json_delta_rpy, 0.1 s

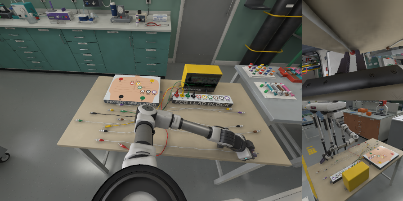R 354 -563 835, -26 -79 -56, 95 -31 -1, 17. Base. Camera 247 -17 1468, 66 -15 -74, -22 -98 0

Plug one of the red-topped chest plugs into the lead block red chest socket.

{"arm": {"grip": 0.00}}
